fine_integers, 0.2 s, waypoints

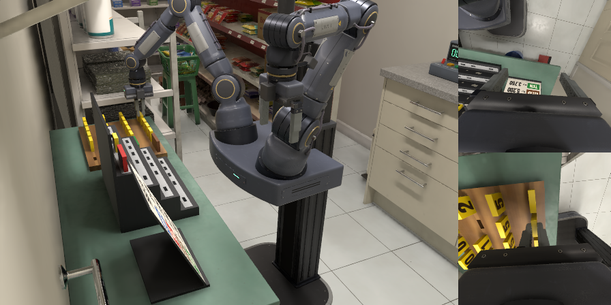R 299 -532 76, 0 0 -100, -99 11 0, 11. L 241 359 331, 0 0 -100, 0 100 0, 110. Base. Camera 788 1098 724, -44 -78 -45, -87 49 0
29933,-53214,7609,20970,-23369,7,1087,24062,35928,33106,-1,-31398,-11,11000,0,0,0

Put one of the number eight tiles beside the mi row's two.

30921,-51190,14711,20943,-23414,12,0,24055,36021,33084,-1,-31408,1,11000,-7,-17,0
